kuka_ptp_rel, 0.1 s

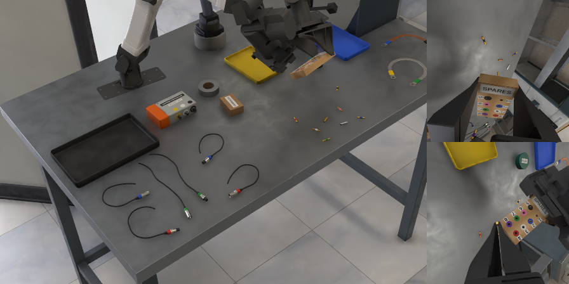R joints 31 24 79 56 63 35, 367 4 134, 3 55 -83, -2 83 55, 4. L joints 41 -4 119 31 111 -50, 384 142 117, 62 -7 -78, 78 12 61, 60. Camera 1424 -741 1012, -66 34 -67, 49 87 -5

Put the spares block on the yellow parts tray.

R: PTP_REL {A1 0.00, A2 1.39, A3 -2.51, A4 2.18, A5 -1.61, A6 6.67}
R: GRIP(0.0)
L: GRIP(55.1)
